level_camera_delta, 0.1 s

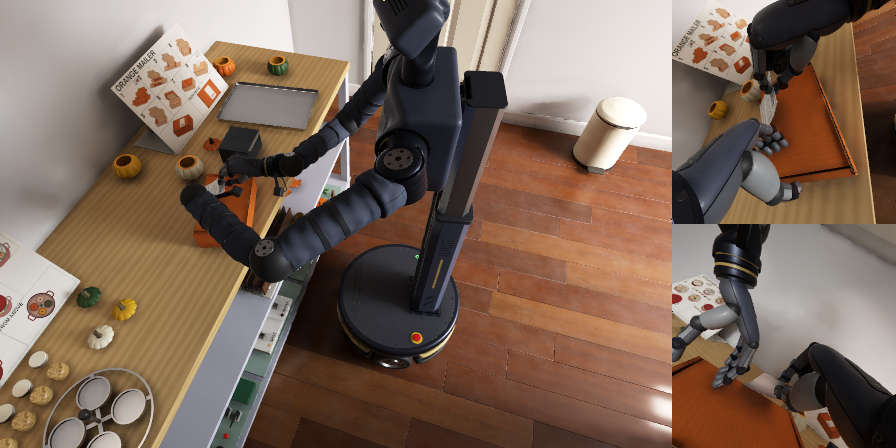R -376 963 862, -74 67 -1, -67 -74 -1, 0, tips 16 41 124, 17 53 125, 7 45 63, -10 43 56, -22 42 51. L -392 1010 748, 1 99 -13, 32 -13 -94, 55, tips 15 -12 124, 21 -81 125, 4 -82 125, -12 -83 122, -28 -85 109. Base. Camera 1951, -3 81 59, 100 3 0

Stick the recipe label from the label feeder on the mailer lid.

R496491500500500500500t501506498i501494498m500500500r500500500l500500500 L500505500499500499504t500501500i500491499m500500500r500500500 B500500500
